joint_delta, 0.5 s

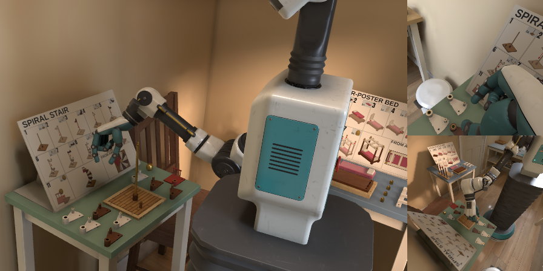R joints 25 20 96 47 -84 5, 542 -231 194, -10 43 -90, 98 21 -1, 15, tips 15 26 124, 15 68 126, 6 43 74, -10 40 66, -22 39 59. Torso joints 422. Base. Camera -84 852 872, 26 -87 -42, -94 -33 10

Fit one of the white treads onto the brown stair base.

R640414200521478195502t500499500i500501500m500500500r500500500l500500500 B500500500
